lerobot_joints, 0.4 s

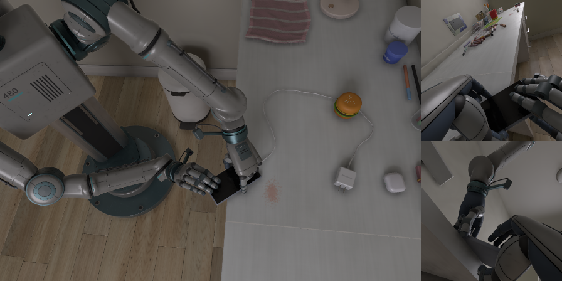R joints 46 -7 89 57 -113 86 -77, 573 228 5, 94 34 -3, 3 1 100, 46, tips 14 17 122, 21 78 123, 4 78 123, -13 79 120, -28 80 107. L joints 139 1 -22 100 95 -40 -78, 596 282 11, 0 -21 -98, -99 12 -2, 39, tips 15 -7 122, 15 -89 122, 7 -33 70, -7 -29 64, -17 -31 56. Torso joints 619. Camera 768 135 766, -37 20 -91, 63 78 -8
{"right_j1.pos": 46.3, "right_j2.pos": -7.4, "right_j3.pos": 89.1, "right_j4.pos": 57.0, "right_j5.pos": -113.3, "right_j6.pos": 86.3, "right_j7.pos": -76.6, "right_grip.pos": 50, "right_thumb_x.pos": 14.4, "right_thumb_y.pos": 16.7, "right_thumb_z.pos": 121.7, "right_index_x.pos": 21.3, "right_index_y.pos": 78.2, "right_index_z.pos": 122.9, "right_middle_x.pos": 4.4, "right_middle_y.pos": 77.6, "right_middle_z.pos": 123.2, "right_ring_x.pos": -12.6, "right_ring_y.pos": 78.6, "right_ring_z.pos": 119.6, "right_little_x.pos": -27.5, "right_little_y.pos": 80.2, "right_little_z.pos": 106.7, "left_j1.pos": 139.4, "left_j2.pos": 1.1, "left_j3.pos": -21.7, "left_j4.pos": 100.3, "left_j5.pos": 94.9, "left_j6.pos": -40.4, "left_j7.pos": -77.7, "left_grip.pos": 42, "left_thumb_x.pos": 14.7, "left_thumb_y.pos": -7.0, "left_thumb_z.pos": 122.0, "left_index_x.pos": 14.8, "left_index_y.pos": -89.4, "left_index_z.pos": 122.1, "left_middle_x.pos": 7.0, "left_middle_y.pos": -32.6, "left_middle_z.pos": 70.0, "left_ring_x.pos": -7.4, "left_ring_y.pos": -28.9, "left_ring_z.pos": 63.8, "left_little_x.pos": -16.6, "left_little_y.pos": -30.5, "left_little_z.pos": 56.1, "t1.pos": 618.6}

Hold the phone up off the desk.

{"right_j1.pos": 47.6, "right_j2.pos": -10.8, "right_j3.pos": 89.1, "right_j4.pos": 50.4, "right_j5.pos": -112.5, "right_j6.pos": 85.2, "right_j7.pos": -72.9, "right_grip.pos": 50, "right_thumb_x.pos": 14.5, "right_thumb_y.pos": 16.8, "right_thumb_z.pos": 121.7, "right_index_x.pos": 21.2, "right_index_y.pos": 78.2, "right_index_z.pos": 123.0, "right_middle_x.pos": 4.3, "right_middle_y.pos": 77.8, "right_middle_z.pos": 123.2, "right_ring_x.pos": -12.6, "right_ring_y.pos": 78.9, "right_ring_z.pos": 118.9, "right_little_x.pos": -27.6, "right_little_y.pos": 80.4, "right_little_z.pos": 107.0, "left_j1.pos": 139.1, "left_j2.pos": 1.1, "left_j3.pos": -21.7, "left_j4.pos": 100.1, "left_j5.pos": 94.7, "left_j6.pos": -40.4, "left_j7.pos": -77.4, "left_grip.pos": 25, "left_thumb_x.pos": 13.7, "left_thumb_y.pos": -22.0, "left_thumb_z.pos": 121.0, "left_index_x.pos": 16.8, "left_index_y.pos": -74.3, "left_index_z.pos": 123.1, "left_middle_x.pos": 7.0, "left_middle_y.pos": -32.6, "left_middle_z.pos": 70.0, "left_ring_x.pos": -7.7, "left_ring_y.pos": -29.2, "left_ring_z.pos": 62.5, "left_little_x.pos": -15.9, "left_little_y.pos": -30.5, "left_little_z.pos": 56.5, "t1.pos": 619.1}
